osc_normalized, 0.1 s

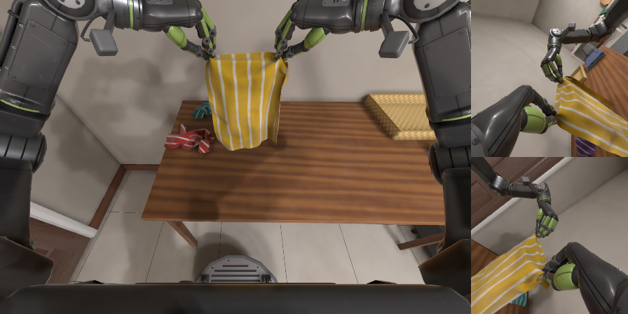R 518 -105 1192, 43 38 -82, 19 85 49, 0, tips 14 41 124, 21 52 126, 4 49 125, -13 47 122, -28 49 109. L 517 63 1195, 42 -40 -82, -14 86 -49, 0, tips 16 -40 125, 21 -53 126, 9 -52 125, -13 -47 122, -28 -49 110. Base. Head 0 52. Camera 98 0 1350, 61 0 -79, 0 -100 0

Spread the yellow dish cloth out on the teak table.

[0.004, 0.001, 0.013, 0.000, -0.012, 0.001, 0.99, 0.000, 0.000, 0.000, 0.000, 0.000, 0.000, 0.000, 0.000, 0.000, 0.000, 0.000, 0.000, 0.000, 0.000, 0.000, 0.000, 0.000, 0.014, -0.003, -0.003, -0.002, 1.00, 0.000, 0.000, 0.000, 0.000, 0.000, 0.000, 0.000, 0.000, 0.000, 0.000, 0.000, 0.000, 0.000, 0.000, 0.000, 0.000, 0.000, 0.000, 0.000, 0.000]
